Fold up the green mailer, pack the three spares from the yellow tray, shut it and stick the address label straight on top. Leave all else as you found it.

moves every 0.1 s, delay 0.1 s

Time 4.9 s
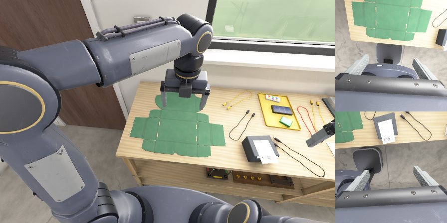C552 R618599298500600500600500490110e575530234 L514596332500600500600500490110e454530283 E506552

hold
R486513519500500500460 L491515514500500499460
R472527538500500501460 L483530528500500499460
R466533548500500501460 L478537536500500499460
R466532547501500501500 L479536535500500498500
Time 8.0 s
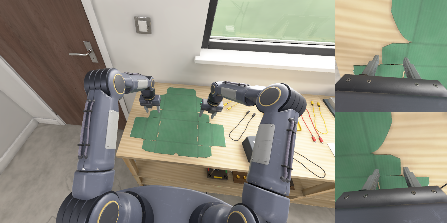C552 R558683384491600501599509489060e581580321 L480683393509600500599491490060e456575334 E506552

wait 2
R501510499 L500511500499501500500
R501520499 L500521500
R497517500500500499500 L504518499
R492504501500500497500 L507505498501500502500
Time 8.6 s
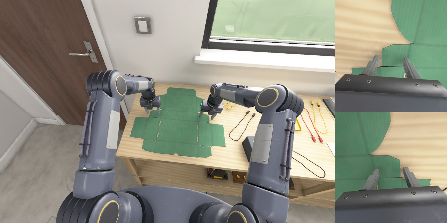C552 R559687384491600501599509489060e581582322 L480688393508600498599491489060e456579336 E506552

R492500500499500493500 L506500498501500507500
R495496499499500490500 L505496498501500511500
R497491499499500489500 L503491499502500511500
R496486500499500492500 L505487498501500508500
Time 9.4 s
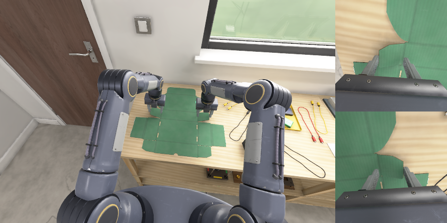C552 R555680385503600500599497489061e573577323 L484680393498600500599502489061e465574333 E506552

R500487499501500513500 L499487499499500487500
R524497496502500523500 L475498502498500477500
R532514496503500530500 L468515503496500470500
R521526497504500531500 L478526501496500469500
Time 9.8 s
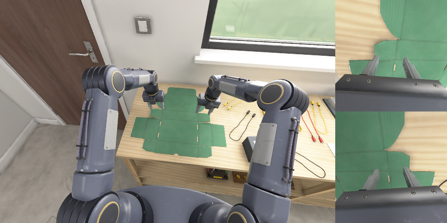C552 R552674385488599501599512489060e583576319 L486675392513599498599487489060e453572333 E506552

R498518500503500525500 L501518499498500476500
R476500502502500516500 L523500497499500484500
R464483503 L536482495
R457477502500500502500 L541477493500500498500
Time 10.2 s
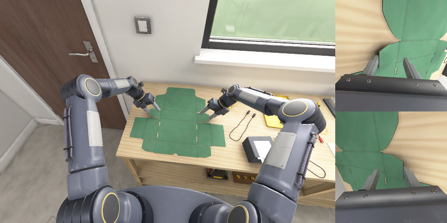C552 R557681385451587505587549491061e600590315 L481682393549587494587451490061e434584335 E506552

R464483503e483492507 L536483495
R467494502 L533494495
R469506502500500501500 L530506495499500499500
R474513502501500502500 L525513496499500498500
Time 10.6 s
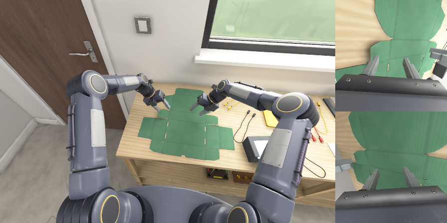C552 R540674386449586505585552491060e593586318 L499675391552586494585448491060e442579335 E506552

R482517501501500502500 L518517497500500498500
R489517500501500502500 L511517498500500498500
R495511500 L504511498
R499502499 L500502499
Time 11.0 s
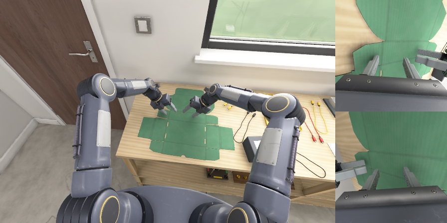C552 R531681387446584506584554491060e590591322 L507681390554584493584446491060e446585338 E506552

R502492498500500498500 L498493499501500501500
R506486498499500496500 L495486499501500504500
R514480498499500491500 L486480500501500510500
R524478493499500486500 L475478499502500514500
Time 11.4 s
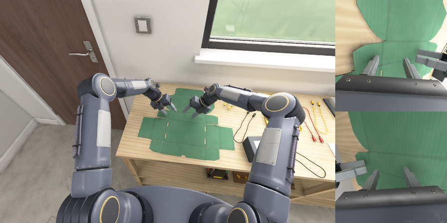C552 R532679387449586505585552491060e589589321 L506680390552585494585448491060e446583337 E506552

R532487474498500482500 L462487483502500517500
R536500453498500482500 L453500462502500518500
R531507440498500484500 L457507448502500516500
R524507435498500486500e498464478 L463508442502500514500
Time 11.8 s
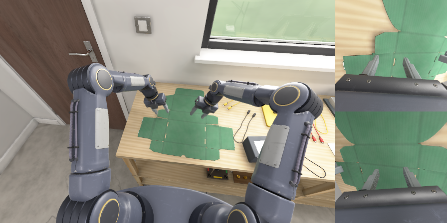C552 R545675377470595504595531490060e587573315 L492675383531595497594469490060e448568330 E506552

R516508434498500488500e494468480 L469508440501500512500
R512509433498500490500 L473508438500500510500
R507512433499500493500 L479512437500500508500
R502514439499500496500 L485515441500500505500
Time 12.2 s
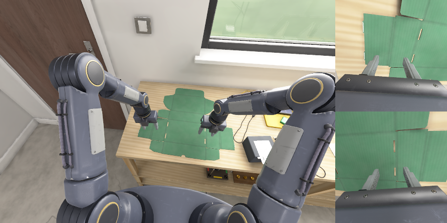C552 R553678349487599502599513489060e584558307 L478679358513599499599487489060e450554321 E506552

R499510460499500498500 L491511461
R499503487 L497503487
hold
hold
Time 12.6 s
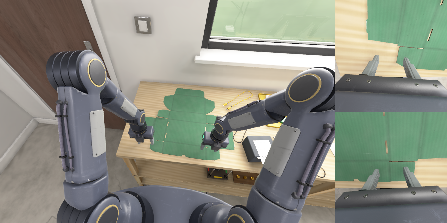C552 R553682333491600501599509489060e580554305 L473683342509600499599491489060e453551318 E506552

hold
hold
R499500499
hold
R499500499
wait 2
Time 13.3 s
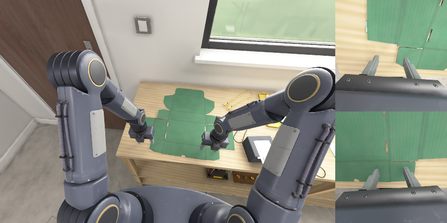C552 R553683333491600501599509489060e580554305 L474683342509600498599491489060e453551318 E506552

hold
R502499517500500498500 L513500516501501501500
R505500534500501497500 L527500533501502503500
R506500542500501497500 L534500541501502504500
R506500542500501497500 L534500541501501503500
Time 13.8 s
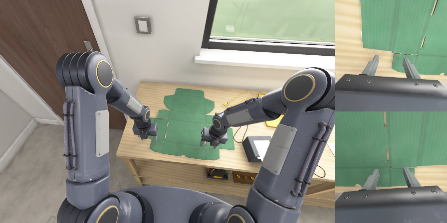C552 R554683340493600501599507488060e579556307 L479683349507600499599493488060e458554320 E506552

R505500540500502497500 L532500539501501503500
R505501539500502497500 L532501538501502503500
R505506536500501497500 L530507535
R504512530500501497500 L525513530501501502500
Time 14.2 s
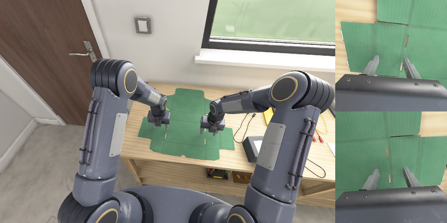C552 R556683358498600500599502486060e578563313 L493684366502600500599498486060e470562325 E506552

R502512516 L513512518
R500509505 L504508506
R496504500 L495504500
R491503502500499500500 L490504500500499500500
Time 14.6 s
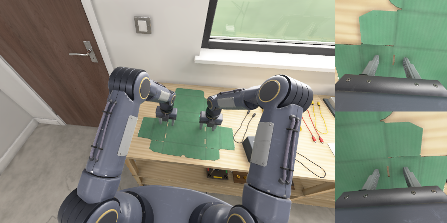C552 R558688366500600500599500485059e576570318 L500688375500600500599500485060e476570329 E506552

R483503504500498500500e493507506 L481504501500498500500
R476503505500498499500e489507507 L474504502500498500500
R473503506500498499500e485508508 L471504502500498500500
R474503505500498500500e485507507 L472504501500498500500
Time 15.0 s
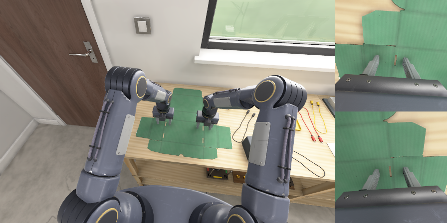C552 R552688369501600500599500487058e573571320 L495688376500600500599500486060e472570330 E506552

R479503504500498500500 L476504500
R485503502 L483504499500499500500
R492503501 L489504499
hold
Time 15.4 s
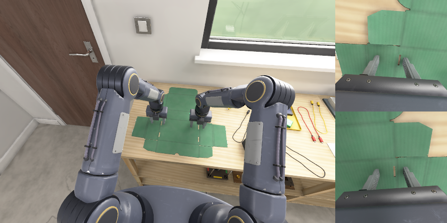C552 R545688370500600500599500489059e569573322 L487688377500600500599500488059e468569330 E506552

hold
hold
R507488505500500504500 L496489505500500497500
R516476511501500508500 L494477512499501493500
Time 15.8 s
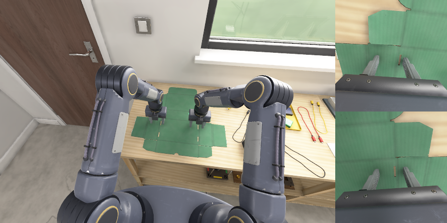C552 R543688371500600500599500489059e568573322 L486688377500600500599500489059e467569330 E506552

R529476516503501514500 L490477522499501486500
R536487518503501518500 L485487527498501480500
R537498522502501519500 L484497531497501480500
R532503524502501517500 L486503531498500483500
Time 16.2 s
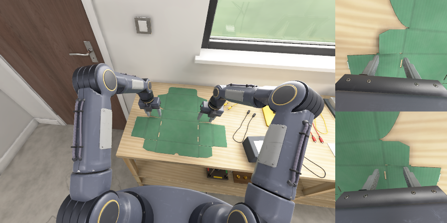C552 R556680378478597503597522489060e586574317 L481681387523597497597477488060e451570332 E506552

R518503514501500509500 L494504518499500491500
R508500504501500503500 L497501506
hold
L499499499
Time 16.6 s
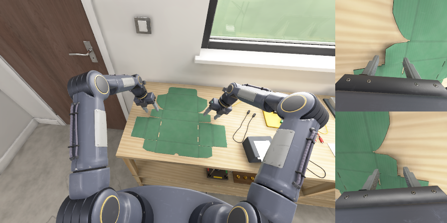C552 R563681383466594504593534489060e596583315 L479682394534594496593466488060e442579335 E506552

R498501500500500500500 L500501500500500499500
R496506501500500503500 L503506499500500496500
R493510501500500506500 L506509498499500494500
R489508500500501506500 L511506498499500494500
